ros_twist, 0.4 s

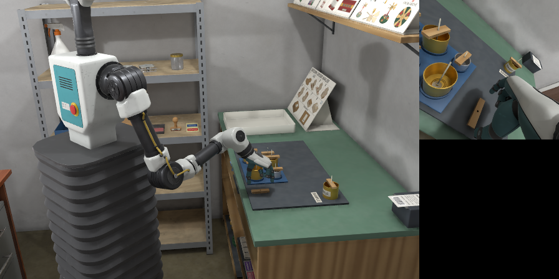R 458 -381 66, 0 0 -100, 75 -66 0, 53, tips 15 1 124, 15 93 125, 6 44 74, -10 41 65, -22 40 58. Base. Camera -765 -1285 850, 67 64 -37, 68 -73 -3

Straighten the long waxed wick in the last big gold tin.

twist: {linear: {x: 0.105, y: 0.099, z: 0.128}, angular: {x: 0.00, y: -0.01, z: 0.50}}
gripper: {position: 0.053}
thumb: {thumb_x: 0.000, thumb_y: 0.000, thumb_z: 0.000}
index: {index_x: 0.000, index_y: 0.000, index_z: 0.000}
middle: {middle_x: 0.000, middle_y: 0.000, middle_z: 0.000}
ring: {ring_x: 0.000, ring_y: -0.003, ring_z: 0.001}
little: {little_x: 0.002, little_y: -0.005, little_z: 0.006}
cmd_vel: {linear: {x: 0.000, y: 0.000}, angular: {z: 0.000}}
